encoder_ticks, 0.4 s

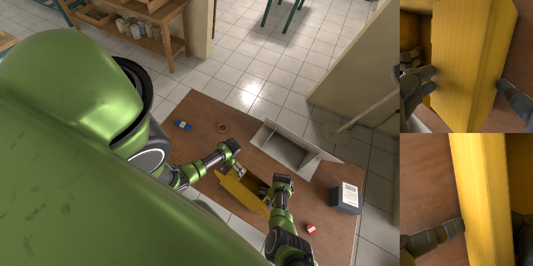R joints -16 15 45 -21 -79 -71, 426 -114 780, -22 26 -94, 2 97 26, 3, tips 0 -8 125, 12 11 130, -12 12 127. L joints -9 -2 78 -4 -80 -78, 412 94 844, -3 -58 -81, -8 81 -58, 77, tips 0 47 145, 12 -46 147, -12 -47 147. Torso joints 822. Base. Camera 79 46 1810, 35 34 -88, 70 -72 0
1861,2221,2559,1808,1149,1240,3,0,-8,125,12,11,130,-12,12,127,1947,2026,2930,2007,1135,1164,77,0,47,145,12,-46,147,-12,-47,147,822,0,0,2048

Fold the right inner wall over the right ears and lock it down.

1861,2231,2537,1810,1153,1240,0,0,4,116,12,-3,119,-12,4,127,1945,2028,2924,2005,1138,1167,76,0,47,145,12,-46,147,-12,-46,146,822,0,0,2048
